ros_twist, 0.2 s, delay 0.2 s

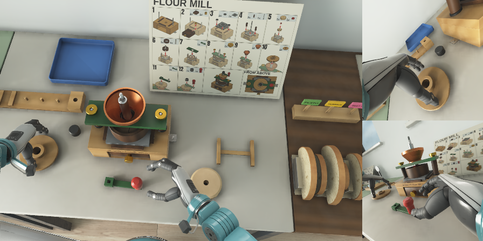R 322 -49 52, 7 87 -49, 98 3 20, 52, tips 15 13 124, 24 80 126, 6 80 126. L 406 294 28, 2 -2 -100, -100 0 -2, 92, tips 15 8 124, 24 -99 126, 7 -99 125. Base. Camera 111 -128 918, 42 1 -91, 6 -100 2

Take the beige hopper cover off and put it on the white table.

right_twist: {linear: {x: 0.093, y: 0.006, z: 0.186}, angular: {x: -1.17, y: -0.11, z: 0.36}}
right_gripper: {position: 0.032}
right_thumb: {thumb_x: 0.000, thumb_y: 0.026, thumb_z: 0.001}
right_index: {index_x: 0.000, index_y: -0.052, index_z: 0.000}
right_middle: {middle_x: 0.000, middle_y: -0.043, middle_z: 0.000}
left_twist: {linear: {x: -0.001, y: -0.002, z: 0.016}, angular: {x: 0.00, y: 0.00, z: 0.00}}
left_gripper: {position: 0.094}
left_thumb: {thumb_x: 0.000, thumb_y: 0.000, thumb_z: 0.000}
left_index: {index_x: 0.000, index_y: 0.000, index_z: 0.000}
left_middle: {middle_x: 0.000, middle_y: 0.000, middle_z: 0.000}
cmd_vel: {linear: {x: 0.000, y: 0.000}, angular: {z: 0.00}}
